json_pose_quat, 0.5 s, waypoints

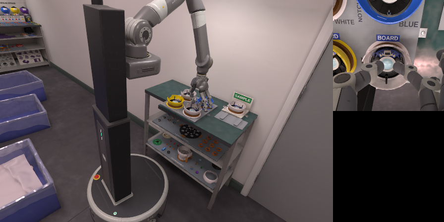R 448 -113 90, 0 0 -100, 18 -98 0, 16, tips 0 -21 176, 30 97 176, 0 19 178, -30 97 175. Base. Camera -406 -824 674, 55 65 -53, 79 -60 9
{"arm": {"position": [0.448, -0.113, 0.090], "rotation": [0.001, -0.996, -0.090, 0.000], "gripper": 0.016, "thumb": [0.000, -0.021, 0.176], "index": [0.030, 0.097, 0.176], "middle": [0.000, 0.019, 0.178], "ring": [-0.030, 0.097, 0.175]}, "base": [0.000, 0.000, 0.000]}

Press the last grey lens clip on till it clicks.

{"arm": {"position": [0.558, -0.092, 0.092], "rotation": [-0.002, -0.995, -0.099, 0.003], "ring": [-0.030, 0.096, 0.175]}}
